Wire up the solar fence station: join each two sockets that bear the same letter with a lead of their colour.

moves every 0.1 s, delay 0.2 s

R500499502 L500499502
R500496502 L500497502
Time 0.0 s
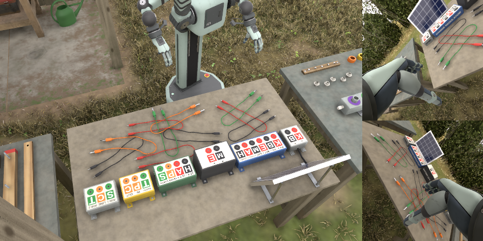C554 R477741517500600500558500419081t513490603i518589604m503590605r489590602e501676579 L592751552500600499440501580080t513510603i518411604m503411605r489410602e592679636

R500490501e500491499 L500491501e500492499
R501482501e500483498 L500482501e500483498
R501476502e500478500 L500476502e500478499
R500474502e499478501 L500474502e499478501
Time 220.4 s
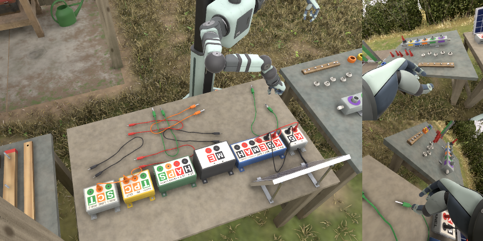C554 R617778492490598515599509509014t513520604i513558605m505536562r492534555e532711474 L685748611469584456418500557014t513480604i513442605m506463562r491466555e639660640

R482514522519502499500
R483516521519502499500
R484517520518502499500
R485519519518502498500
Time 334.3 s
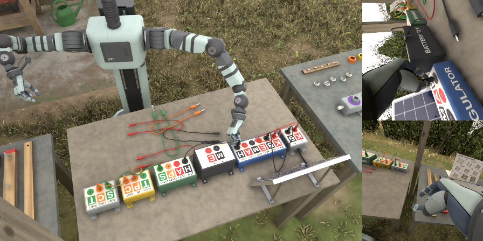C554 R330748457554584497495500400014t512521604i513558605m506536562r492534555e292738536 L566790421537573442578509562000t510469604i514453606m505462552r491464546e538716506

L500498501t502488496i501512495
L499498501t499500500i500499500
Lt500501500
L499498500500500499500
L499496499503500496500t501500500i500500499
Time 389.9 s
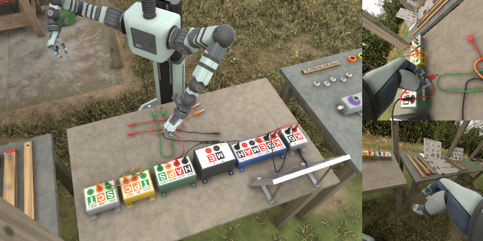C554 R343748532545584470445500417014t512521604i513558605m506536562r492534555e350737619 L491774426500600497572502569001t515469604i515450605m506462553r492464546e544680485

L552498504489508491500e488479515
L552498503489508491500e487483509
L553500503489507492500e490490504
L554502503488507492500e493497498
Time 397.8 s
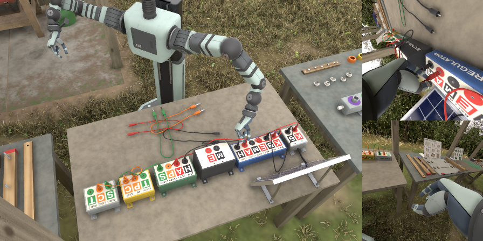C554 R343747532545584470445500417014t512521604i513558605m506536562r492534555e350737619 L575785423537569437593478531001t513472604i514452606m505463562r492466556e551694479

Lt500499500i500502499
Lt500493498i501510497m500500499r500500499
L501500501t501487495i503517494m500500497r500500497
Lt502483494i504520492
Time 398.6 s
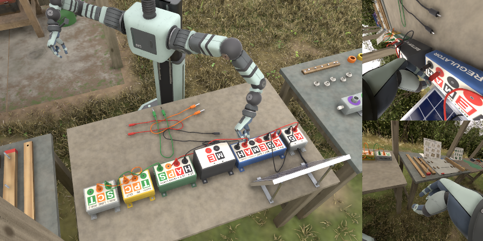C554 R343748532545584470445500417014t512521604i513558605m506536562r492534555e350737619 L576785423536568437593479531000t512470605i514457605m505463558r492466553e551695479

L506518502r500499499
L507521502502499500500t502490497i501507497
L509522502m500500501
L511522502
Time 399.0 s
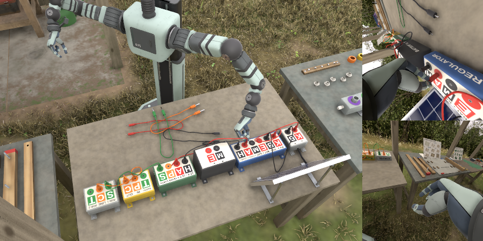C554 R342748533546584470445500417014t512521604i513558605m506536562r492534555e350737619 L575787424536567436593479530000t512472605i515459605m505463557r492465551e553698479

L512522501t502488497i501508497
L510509497t501494499i501510497
L508499497
L505493495
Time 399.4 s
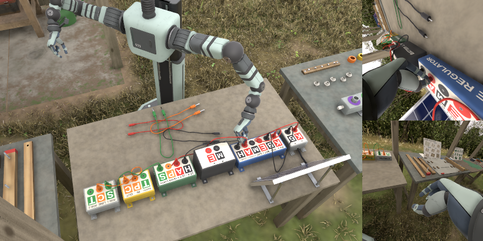C554 R342748532545584470445500417014t512521604i513558605m506536562r492534555e350737619 L576792425536569437593479530000t513465603i513454606m505463558r492465551e554700479

L503488494i502512496
L501484493i502511496
L501486494
Lt499496498i501512496
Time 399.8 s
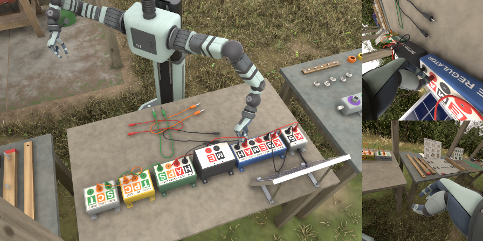C554 R343747531545584470445500417014t512521604i513558605m506536562r492534555e350737619 L576789425536570438593479530000t514464604i514455606m505463558r492465551e552697479

Lt500495498i502512496m500500499
Lt500496498i502510496
Lt500496499
L501500500500500500500
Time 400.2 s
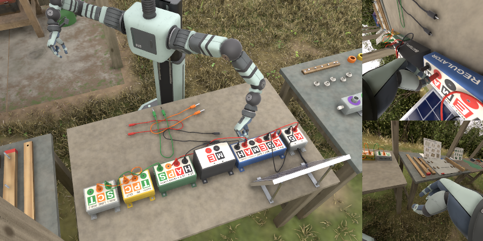C554 R343748532545584470445500417014t512521604i513558605m506536562r492534555e350737619 L575786424537569438593479531000t514465604i515457605m505463557r492465551e551696479

Lt499494499i501509497m500500501
L502500500t500492498
Li501508497
hold
hold
L501500500
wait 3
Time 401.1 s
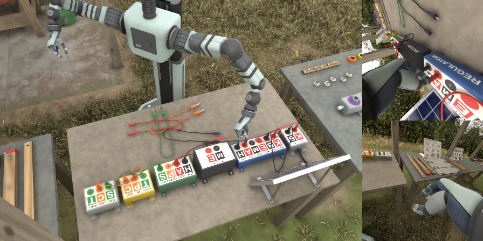C554 R343748532545584470445500417014t512521604i513558605m506536562r492534555e350737619 L575787425537569438593478531000t513467604i515459605m505463558r492465551e551695478

L501500501
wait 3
R502501498
R506507485499501499500e499494500 Lt500494498i501506497m500500501r500500501
R511514470498503497500e496490497 Lt499502499i499497500m500500502r500501503
R515518460497504496500e492489491 Lt499510500i498486501m500500504r500501504
R516520455497504496500e488489484 L500498500t500512500i498481501m500500504r500501504
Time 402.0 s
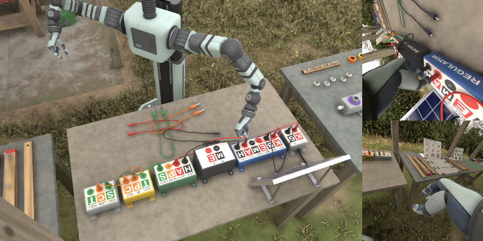C554 R344750527546583469444500417014t512521604i513558605m506536562r492534555e349735618 L575787425537569438593478531000t513467605i515459605m505463558r492465551e551695479

R517520453497504496500 L498492502i498483499
R517521453496505496500 L494484506500499500500t500505500i499491499r500500501
R516521454496505496500 L488477511502497501500i500498500
R516521455496504497500 L482475515505495503500i500501500
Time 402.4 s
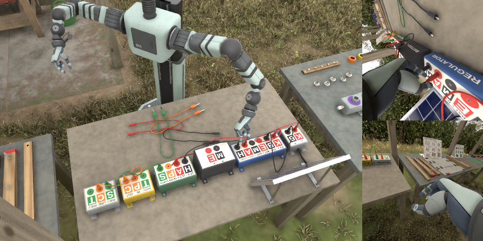C554 R351758507548580464439501421014t512521604i513558605m506536562r492534555e343728609 L575785425537569438593479531013t513478604i513442605m505463562r492467556e549692479

R516521454496504497500 L480477513508492505500
R516521454496505496500 L481480510510489506500
R516521454497505496500 L482482509512488508500
R515520456497505497500 L481483508512488509500
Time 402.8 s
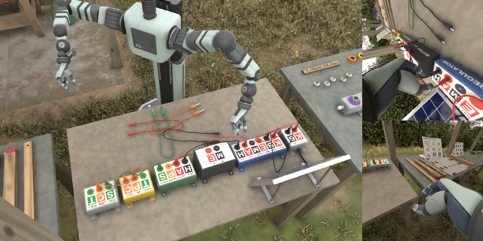C554 R357767486550575457434500425014t512521604i513558605m506536562r492534555e337720591 L567775431539576448590480538014t513479604i513442605m505463562r492466556e537681478

R513516463497504498500 L481484508511488509500
R510512473497503498500 L480485508511488509500
R506506486 L480485508511489509500
L479485508510489510500
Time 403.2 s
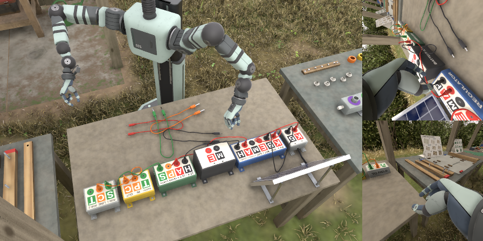C554 R363775468550572451430500429014t512521604i513558605m506536562r492534555e336717571 L559769434536588469585484551014t513479604i513442605m505463562r492466556e527674480

L478486508510488510500
L478486507510488511500
L478487506509489511500
L478488506509489512500
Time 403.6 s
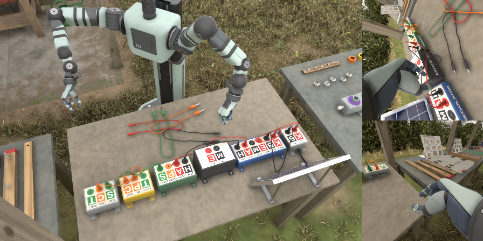C554 R364776466550571450429500429014t512521604i513558605m506536562r492534555e336718570 L549763438526596489577487563014t513479604i513442605m505463562r492466556e520669483

L478488506509489512500
L478488506508489512500
L477489507508489513500e497495505
L477489507507489513500e495498501
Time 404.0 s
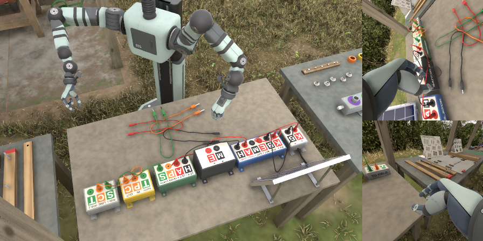C554 R364776466550571450429500429014t512521604i513558605m506536562r492534555e336718570 L539758441509599505567490573014t513479604i513442605m505463562r492466556e518665487

L477490506507489513500e497498502
L477490506507489514500e501497505
L477490506506490514500e500498504
L477491507505490514500e497499501
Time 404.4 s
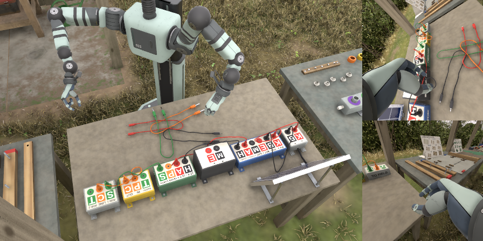C554 R364776466550571450429500429014t512521604i513558605m506536562r492534555e336718570 L528753444488598516556494583014t513479604i513442605m505463562r492466556e517664489

L476491507505489515500e499498502
L476491506504489515500
L477492506503490514500
L479493506503491513500
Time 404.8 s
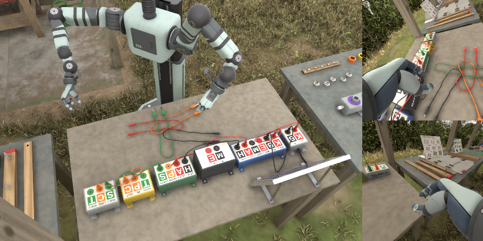C554 R364776466550571450429500429014t512521604i513558605m506536562r492534555e336717570 L517749446465591520543497590014t513479604i513442605m505463562r492466556e516662491

L487495504502495509500
hold
L500500501
hold
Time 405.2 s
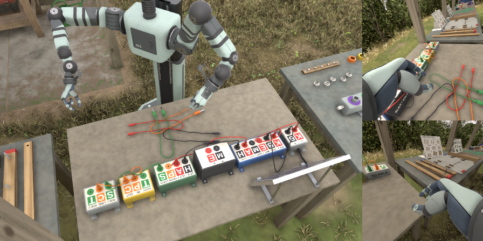C554 R364776466550571450429500429014t512521604i513558605m506536562r492534555e336718570 L509747448449584518534500594014t513479604i513442605m505463562r492466556e518662493

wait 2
R500499501
R499499500 L501500501
hold
R500500501
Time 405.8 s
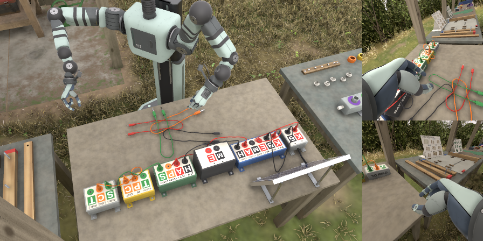C554 R364776466550571450429500429014t512521604i513558605m506536562r492534555e336717570 L509747448449584518534500594014t513479604i513442605m505463562r492466556e518662493

hold
hold
B498502504
B494509516
B487518532
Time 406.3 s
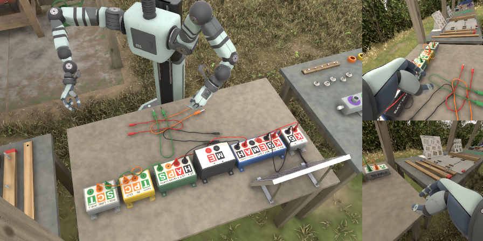C554 R363776466550571450429500429014t512521604i513558605m506536562r492534555e336718569 L509747448449584518534500594014t513479604i513442605m505463562r492466556e519662493

B480527548
B475533559
B472537566
B471538567
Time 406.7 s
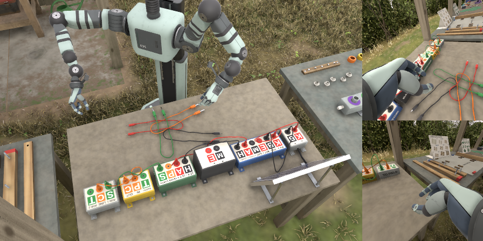C554 R385777457555571456437500422014t512521604i513558605m506536562r492534555e350717555 L532747455448584513524500597014t513479604i513442605m505463562r492466556e541662503

B472535564
B476530556
B482524544
B489516529
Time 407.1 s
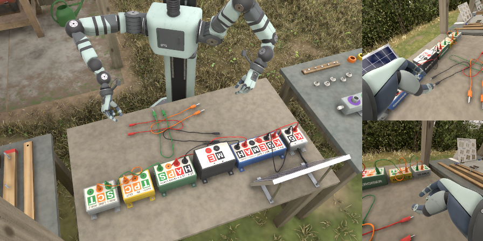C554 R429776449562571467454500411014t512521604i513558605m506536562r492534555e373718538 L573747475445584502504500600014t513479604i513442605m505463562r492466556e570662523

B495507513
B498506510
B497515522
B495526540
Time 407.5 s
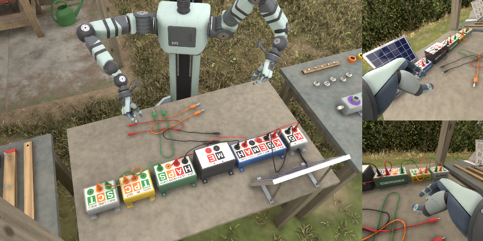C554 R445776447565571472461500408014t512521604i513558605m506536562r492534555e381718533 L587747485445584498497500600014t513479604i513442605m505463562r492466556e578662530

B492535554
B490542563
B488545568
B488545569
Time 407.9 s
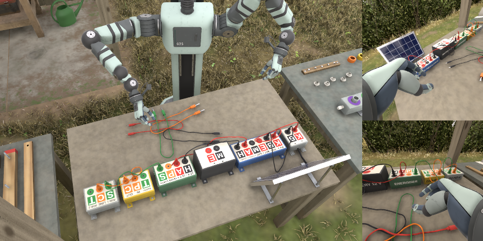C554 R474776443568571481473500404014t512521604i513558605m506536562r492534555e404717518 L610747498447584491484500599014t513479604i513442605m505463562r492466556e600662545

B489542565
B491536556
B493528544
B496518528
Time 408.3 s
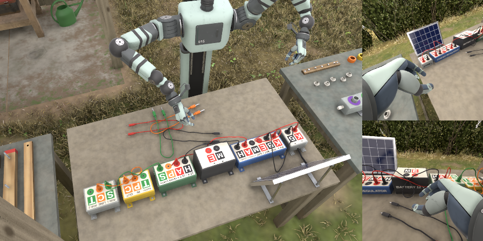C554 R521776445570571494492500400014t512521604i513558605m506536562r492534555e435718504 L643747526449584480465500594014t513479604i513442605m505463562r492466556e623662568

B499507512
hold
hold
hold
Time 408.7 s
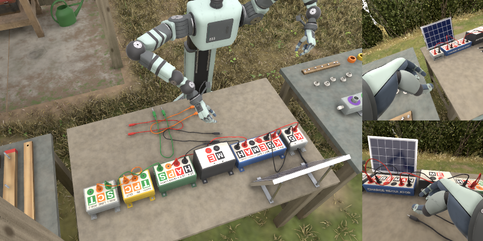C554 R538776447570571499499500400014t512521604i513558605m506536562r492534555e444718502 L654747537450584477458500591014t513479604i513442605m505463562r492466556e627661574

hold
hold
hold
hold
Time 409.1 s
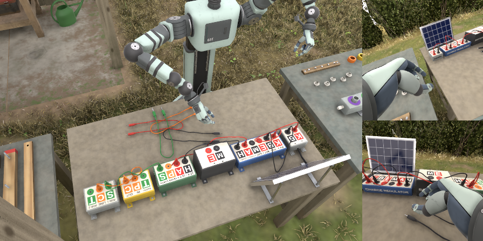C554 R536776447571571500499500400014t512521604i513558605m506536562r492534555e444718501 L652747536451584477458500591014t513479604i513442605m505463562r492466556e628662574

hold
hold
R499516501
R498533501
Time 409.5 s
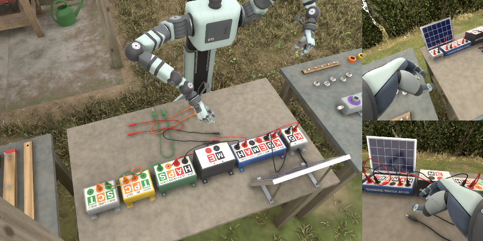C554 R536776447571571499499500400014t512521604i513558605m506536562r492534555e444718501 L653747536451584477458500591014t513479604i513442605m505463562r492466556e628662574

R498543501500499500500
R500544501
R501539501
R502529501
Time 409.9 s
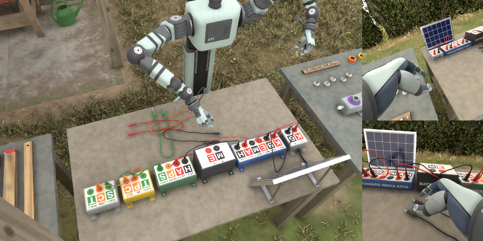C554 R536790447570571500500500400014t512521604i513558605m506536562r492534555e447725498 L653747537451584477458500591014t513479604i513442605m505463562r492466556e628662574

R501515501
hold
hold
R500499501
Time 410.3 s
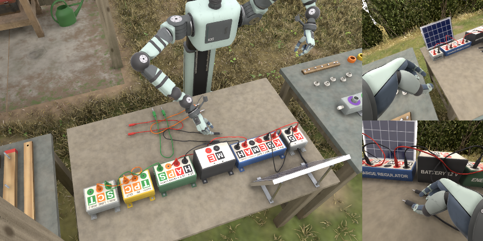C554 R537801447570571500501500400014t512521604i513558605m506536562r492534555e450729496 L653747537451584477458500591014t513479604i513442605m505463562r492466556e628662574

R501500501t500497500i500502500
R504504501i500503500
R507508501500501499500
R507510501500502499500
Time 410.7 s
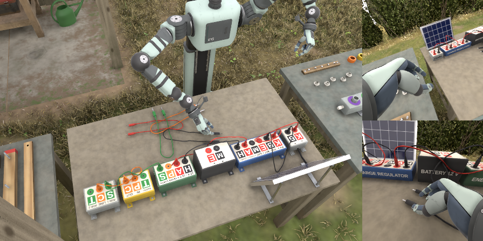C554 R538802447570571500500500400017t512519604i513560605m506536562r492534555e451729496 L653747537451584477458500591014t513479604i513442605m505463562r492466556e628662574

R506509501
R505508501500501500500
R504508501
R503507501
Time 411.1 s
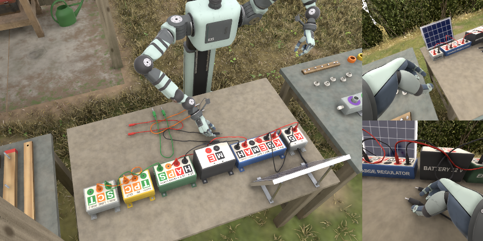C554 R540806447571571499498500400018t512518604i513561605m505536562r492534555e454732494 L653747537451584477458500591014t513479604i513442605m505463562r492466556e628662574

R502505501
R500503501
hold
hold
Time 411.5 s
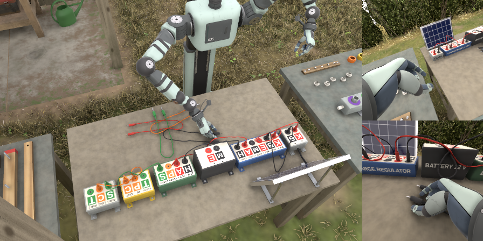C554 R541808447571570499498500400018t513518604i513561605m505536562r492534555e456733493 L653747537451584477458500591014t513479604i513442605m505463562r492466556e628662574

Rt500502500i500499500
R500502502499500501500t500505500i500496500
hold
R499502501t499505500
R499502501t499504500i500496500
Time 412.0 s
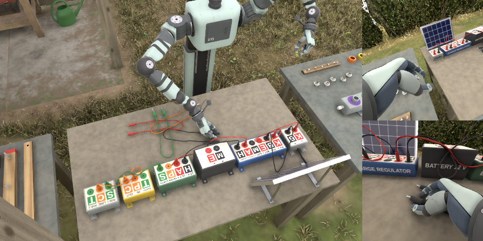C554 R542808447571571498498499400014t514521604i513559605m506536562r492534555e456733493 L653747537451584477458500591014t513479604i513442605m505463562r492466556e628662574

Rt498504500
Rt498504500i499496500
Rt499504500i500495500
Rt499505500i500495500
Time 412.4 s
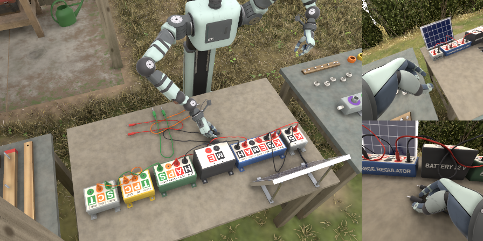C554 R542808447571571498498499400010t514524605i513557605m506536562r492534555e456733493 L653747537451584477458500591014t513479604i513442605m505463562r492466556e628662574

Rt499505500i500494500
Rt498505500i500493500
Rt498505500i500493500
Rt499501499i501493499
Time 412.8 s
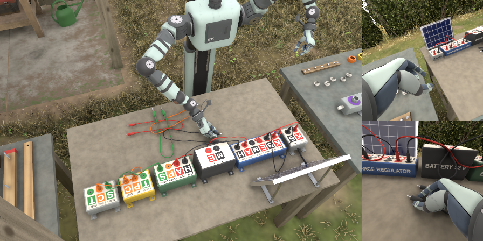C554 R542808446571571497498498400003t514529605i513553606m506536562r492534555e456733493 L653747537451584477458500591014t513479604i513442605m505463562r492466556e628662574

Rt499507497i501491497
R499501502t500514495i502485494m500500498r500500497
R499498502t501519493i503482492m500500497
R499495502t501519493
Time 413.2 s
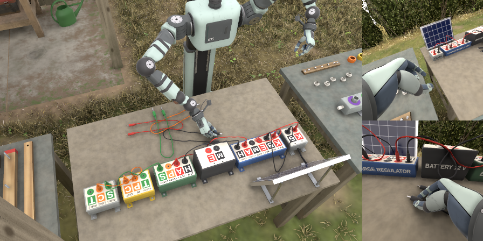C554 R542808447571571498498499400001t514529605i513550606m506536562r492534555e456733493 L653747537451584477458500591014t513479604i513442605m505463562r492466556e628662574

R499493501t501514495i502488495m500500497r500500498
Rt502509497i500493498m500500497r500500498
Rr500500498
Rm500500497r500500498
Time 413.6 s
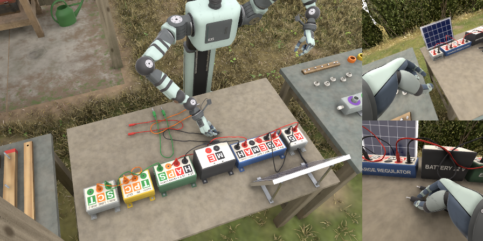C554 R541807447570571498498499400001t512530605i514550606m506537558r492534551e456732493 L653747537451584477458500591014t513479604i513442605m505463562r492466556e628662575

Ri501491497r500500498
R500497501t502510497i501489496m500500498e497502502
R499489501t502512496i501487495m500501498r500501498e496497502
R498480501500500499500e493489503
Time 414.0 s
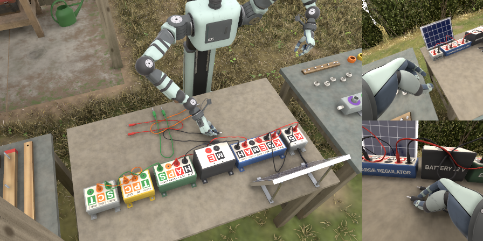C554 R542806447570571498498499400001t513530604i513550606m506537555r492534549e455732494 L653747537451584477458500591014t513479604i513442605m505463562r492466556e628662575

R497467500500499497500t502513496i502488496m500501498e487486507
R494457500500498495500r499501499
R489451500500498492500
R486450500500497490500
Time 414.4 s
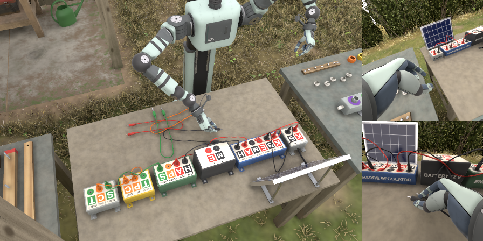C554 R540793447573568499499499400001t513530605i513550606m506538553r492535548e449727497 L653747537451584477458500591014t513479604i513442605m505463562r492466556e628661574

R484449500500496487500
R483450500501495486500
R483451499501495486500
R484451499501495487500
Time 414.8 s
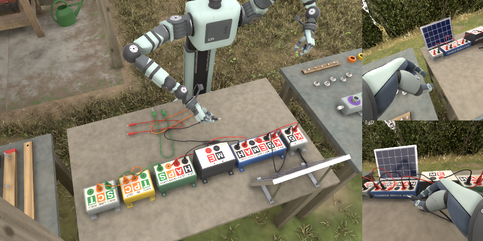C554 R534771447584554503504499400001t513530605i513550606m506538553r491536547e438722507 L653747537451584477458500591014t513479604i513442605m505463562r492466556e628661574

R483450499501496487500
R483450500501496487500
R484451500501496488500
R484450499502496489500
